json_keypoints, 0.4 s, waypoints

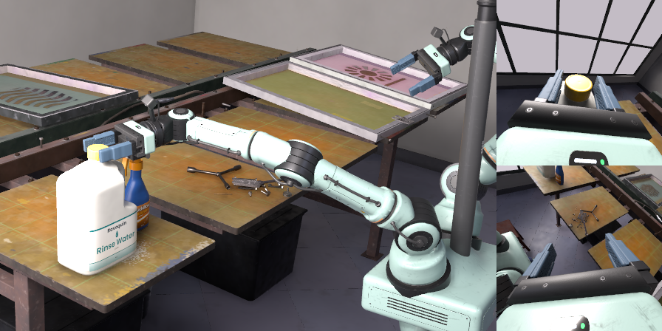R 215 -247 344, 58 60 -55, 81 -48 34, 94. L 557 623 268, 28 96 -11, 96 -28 0, 59. Camera -520 1710 868, 49 -78 -37, -82 -56 8
{"right": {"points": [145.2, -318.9, 409.7, 168.8, -219.4, 324.9, 261.3, -273.8, 363.4]}, "left": {"points": [523.5, 508.3, 280.8, 594.6, 612.0, 268.1, 518.7, 633.9, 267.9]}}

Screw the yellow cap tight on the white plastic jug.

{"right": {"points": [144.0, -318.7, 410.6, 167.6, -219.2, 325.8, 260.1, -273.5, 364.4]}, "left": {"points": [533.1, 504.5, 280.7, 575.5, 618.0, 268.1, 534.7, 625.6, 267.9]}}
